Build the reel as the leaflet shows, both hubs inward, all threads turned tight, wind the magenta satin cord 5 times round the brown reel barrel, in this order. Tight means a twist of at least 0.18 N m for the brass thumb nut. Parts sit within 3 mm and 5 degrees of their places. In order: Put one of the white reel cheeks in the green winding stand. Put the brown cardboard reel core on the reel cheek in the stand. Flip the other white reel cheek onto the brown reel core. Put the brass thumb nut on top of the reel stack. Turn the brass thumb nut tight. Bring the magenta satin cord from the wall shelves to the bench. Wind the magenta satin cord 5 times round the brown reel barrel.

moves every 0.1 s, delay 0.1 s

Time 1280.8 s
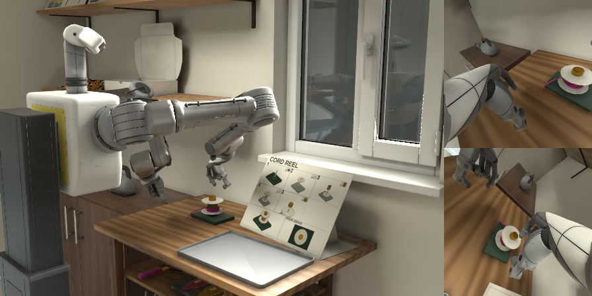C511 R497630731518598510440503580031t514518623i516584624m507547580r489544571e527542631 L444643726539591511527500404031t514482623i516416625m507453580r489457571e415544756

hold
hold
R499499499
hold
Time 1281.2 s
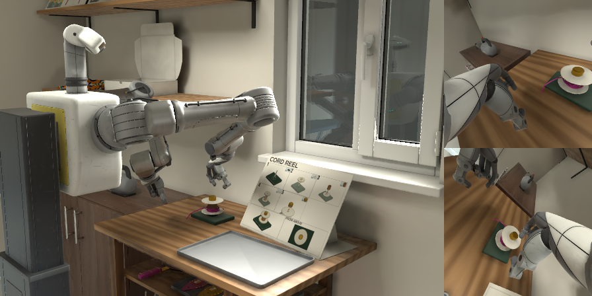C511 R497630731518598510440503580031t514518623i516584624m507547580r489544571e527542631 L444643726539591511527500404031t514482623i516416625m507453580r489457571e415544756

done
